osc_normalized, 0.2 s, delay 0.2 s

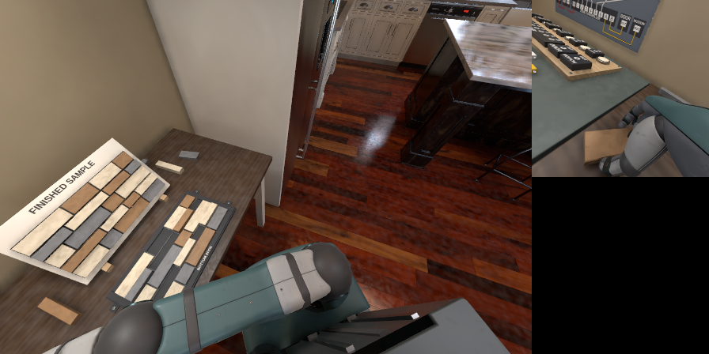R 19 780 838, -31 14 -94, 40 92 0, 36, tips 15 12 124, 15 82 125, 7 43 74. Base. Camera 10 149 1573, 57 -20 -80, -33 -94 0

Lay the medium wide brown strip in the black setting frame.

[-0.006, 0.003, 0.004, -0.039, -0.130, 0.171, 0.28, 0.000, 0.000, 0.000, 0.000, 0.000, 0.000, 0.000, 0.000, 0.000, 0.000, 0.000, 0.000]
